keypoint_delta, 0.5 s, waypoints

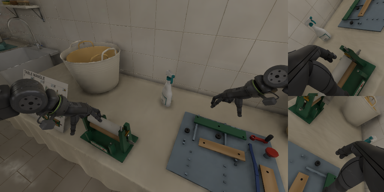R 340 381 377, 6 100 -4, -78 7 62, 81, tips 13 -11 103, 20 89 104, 5 89 105, -9 33 56, -18 33 50. L -210 380 295, -3 100 -3, -75 -5 -66, 81, tips 13 11 103, 20 -89 104, 6 -90 105, -9 -34 56, -18 -33 50. Base. Camera 661, 0 63 77, 100 0 0

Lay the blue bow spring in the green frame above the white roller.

R530538526468501484526497518t500510502i500493501m500493500r500500500l501500500 L500500500500500500500500500t500500500i500500500m500500500r500500500l500500500 B500500500
